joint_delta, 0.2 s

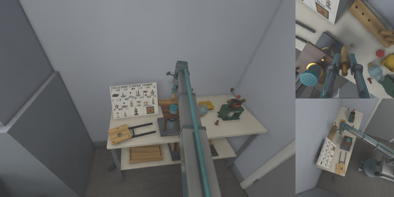R joints 12 97 179 181 5 -93 -51, 865 -151 287, 8 6 -99, 64 -77 0, 21. Torso joints 701. Camera 40 160 921, 76 -9 -64, -11 -99 0

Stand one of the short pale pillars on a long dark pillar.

R490527478478500471512491
